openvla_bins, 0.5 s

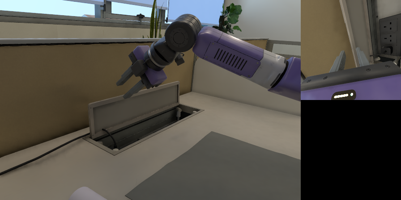R -79 -35 715, -60 47 64, 48 86 -18, 35. Camera 316, 5 -95 -30

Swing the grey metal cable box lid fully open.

105 145 151 128 128 128 82
